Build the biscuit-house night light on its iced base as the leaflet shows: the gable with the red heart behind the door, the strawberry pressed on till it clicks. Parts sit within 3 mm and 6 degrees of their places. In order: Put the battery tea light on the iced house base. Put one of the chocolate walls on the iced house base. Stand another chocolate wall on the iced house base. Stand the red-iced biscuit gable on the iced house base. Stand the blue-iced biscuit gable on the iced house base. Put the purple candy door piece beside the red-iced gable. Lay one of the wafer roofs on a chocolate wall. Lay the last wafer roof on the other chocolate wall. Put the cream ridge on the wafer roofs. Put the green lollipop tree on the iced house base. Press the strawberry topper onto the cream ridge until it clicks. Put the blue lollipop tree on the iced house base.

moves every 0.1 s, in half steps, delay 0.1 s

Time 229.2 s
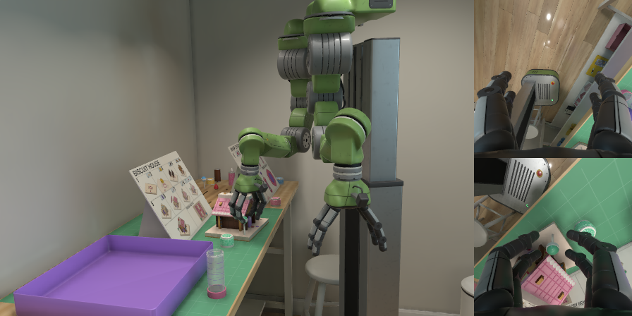C509 R505602574492599509419499442042t518471647i518529647m482528647r482471647e555548631 L557586461500600500400500492126t518574647i518426647m482426647r482574647e565539536

R468422538497488493500
R447432560496486491500
R435446576496486491500
R433458586497488493500
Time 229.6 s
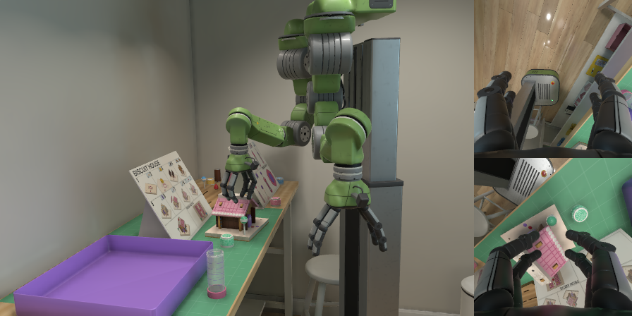C509 R497587583497600505424501435040t518472647i518528647m482528647r482471647e554542631 L557586461500600500400500492126t518574647i518426647m482426647r482574647e565539536

R436472593498488494500
R440480598498488496500r500501499
R446486602498488496500
R451492604500488496500
